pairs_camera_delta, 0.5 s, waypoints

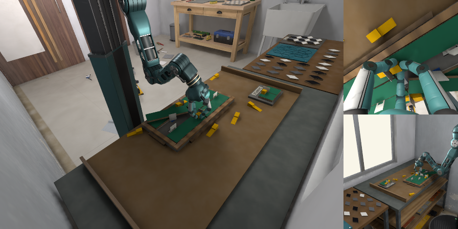R 113 3 784, 6 82 57, -96 -11 26, 10, tips 0 -18 151, 5 3 151, -15 8 151. Base. Camera 563, -7 -77 -64

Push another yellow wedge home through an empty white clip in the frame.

position x=+0 y=+1 z=+0 rotation rx=-0.3 ry=+0.0 rz=+0.7 grip=+8 thumb thumb_x=+0 thumb_y=-3 thumb_z=+0 index index_x=+4 index_y=+2 index_z=+0 middle middle_x=-3 middle_y=+2 middle_z=+1 | base forward=+0 left=+0 turn_left=+0.0
